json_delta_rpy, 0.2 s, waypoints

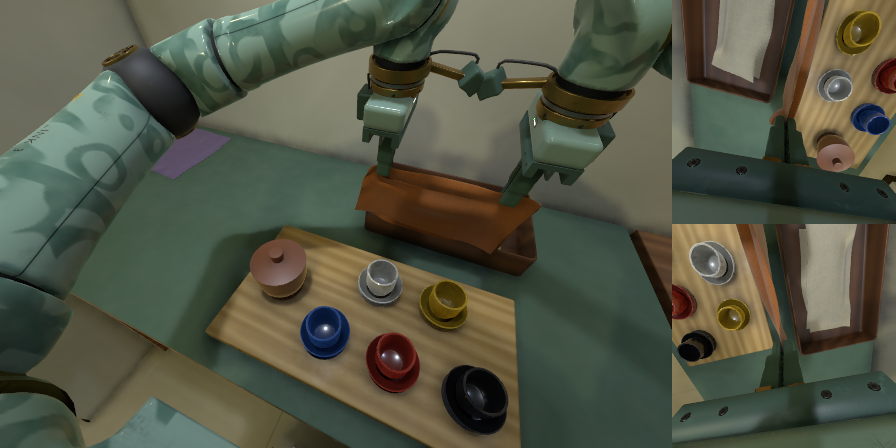R 546 -97 208, 8 0 -100, 100 0 8, 2. L 546 86 212, 9 0 -100, -100 1 -9, 2. Base. Head 22 47. Camera 196 28 448, 63 26 -73, 37 -93 0

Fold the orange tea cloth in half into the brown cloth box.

{"right": {"position": {"x": -0.5, "y": 1.3, "z": 0.5}, "rotation": {"roll": -0.2, "pitch": 0.0, "yaw": 0.0}}, "left": {"position": {"x": -0.4, "y": 1.7, "z": 0.2}, "rotation": {"roll": -0.1, "pitch": 0.0, "yaw": 0.0}, "grip": 0.00}, "base": {"forward": 0.7, "left": -31.9, "turn_left": 0.0}, "head": {"pan": 0.1, "tilt": 0.0}}
